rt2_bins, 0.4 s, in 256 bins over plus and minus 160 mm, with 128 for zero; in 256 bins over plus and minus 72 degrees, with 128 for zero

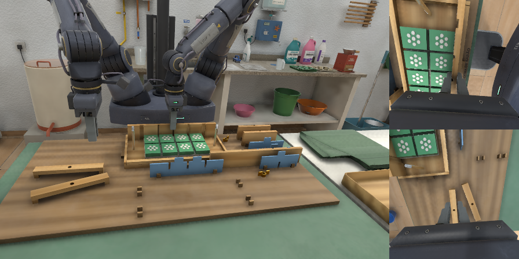R 502 -231 141, 0 0 -100, 100 1 0, 17. L 330 6 82, 0 0 -100, -100 -1 0, 12. Base. Camera 1114 -108 452, -87 22 -43, 21 98 7

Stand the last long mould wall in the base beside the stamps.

0 128 128 128 128 128 128 215 128 128 135 128 128 128 193 128 128 128
